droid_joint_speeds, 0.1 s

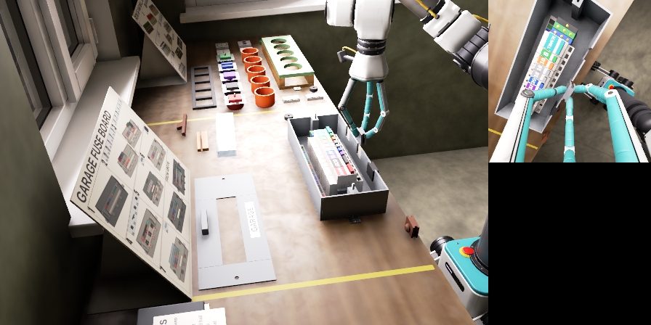R joints 151 29 -114 106 -55 81 67, 492 -27 110, 0 0 -100, -100 1 0, 17, tips 0 -13 201, 13 8 200, -14 8 199. Torso joints 131. Base. Camera 856 874 666, -6 -83 -56, -99 12 -6

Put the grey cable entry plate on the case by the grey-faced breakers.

[-0.01, 0.00, -0.01, 0.02, -0.02, -0.02, 0.02, 0.99, 0.000, 0.000, 0.000, 0.000, 0.000, 0.000, 0.000, 0.000, 0.000, 0.000, 0.000, 0.000, 0.00]
